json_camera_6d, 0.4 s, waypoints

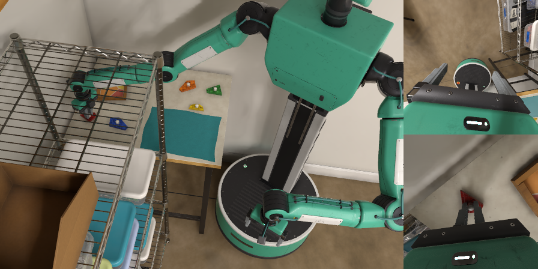R -512 -92 1783, -5 60 80, 53 -66 53, 15. L 208 332 1330, -5 60 80, -82 -48 31, 110. Base. Camera 1416, 5 -60 -80
{"right": {"position": [-0.512, -0.092, 1.783], "rotation": [-0.848, -0.449, 0.282, 0.528, -0.661, 0.534], "gripper": 0.015}, "left": {"position": [0.208, 0.332, 1.330], "rotation": [-0.565, 0.644, -0.515, -0.823, -0.476, 0.309], "gripper": 0.110}, "base": [0.000, 0.000, 0.000]}

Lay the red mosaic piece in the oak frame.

{"right": {"position": [-0.490, -0.137, 1.755], "rotation": [-0.897, -0.381, 0.226, 0.440, -0.703, 0.559], "gripper": 0.000}, "left": {"position": [0.208, 0.331, 1.330], "rotation": [-0.565, 0.643, -0.517, -0.823, -0.477, 0.308], "gripper": 0.110}, "base": [0.000, 0.000, 0.001]}
